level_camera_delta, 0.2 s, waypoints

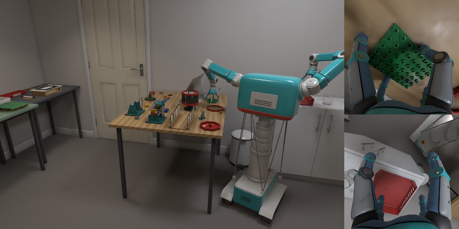R 1173 441 1968, 0 100 0, -79 0 61, 126, tips 0 -73 123, 72 0 123, 0 72 123, -72 0 123. L 415 702 2353, -1 100 0, 97 1 -26, 92, tips 0 56 123, 85 0 116, 0 -49 123, -90 0 114. Base. Camera 714, 0 34 94, 100 0 0

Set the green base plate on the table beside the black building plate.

R500500500t500500500 L504470498500500500485t500495500i500500500m500508500r499500500 B500500500
